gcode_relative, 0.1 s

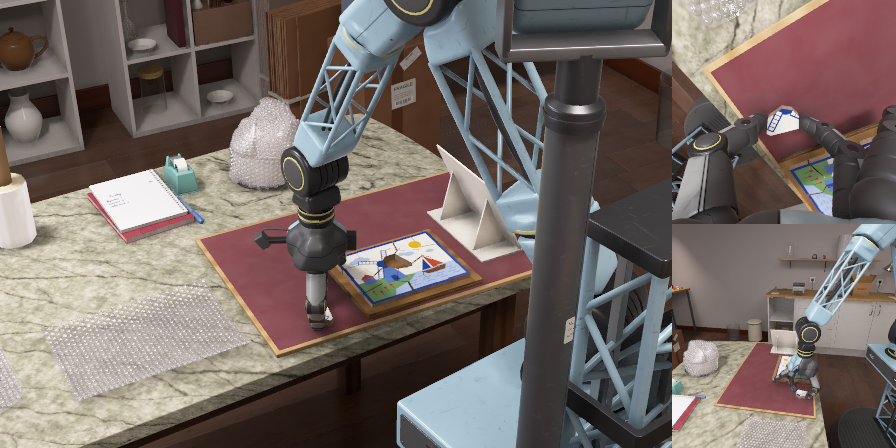R 544 110 793, 2 -1 -100, 78 -62 2, 43, tips 0 -35 176, 30 124 157, 0 31 178, -30 124 157. Base. Camera -690 913 1878, 70 -48 -53, -57 -82 -2

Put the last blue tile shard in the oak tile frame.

G91 G1 X0.0 Y0.0 Z0.0 A0.0 B0.0 C0.0 S26.7
M100 (index) 0.0 -0.6 1.3
M100 (middle) 0.0 1.1 -0.4
